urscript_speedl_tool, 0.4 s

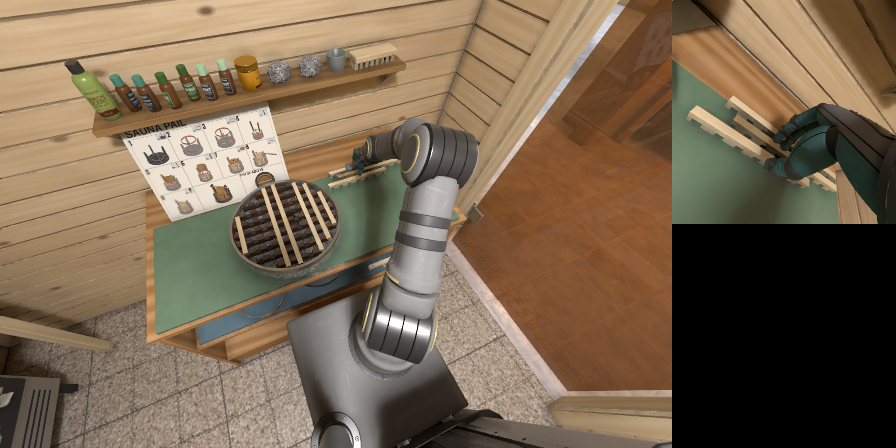R 77 629 645, 0 100 4, -21 -4 98, 20, tips 13 23 105, 20 56 106, 5 55 105. Base. Head -22 56. Camera 721, 0 83 55, 100 0 0

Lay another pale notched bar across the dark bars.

speedl(in_tool([-0.037, 0.018, 0.061, -0.21, 0.03, -0.23]), a=5)
rq_move(192)
set_thumb([0.000, 0.000, 0.000])
set_index([0.000, 0.000, 0.000])
set_middle([0.000, 0.000, 0.000])
set_base([0.000, 0.000, 0.000])
set_head([0.00, 0.00])
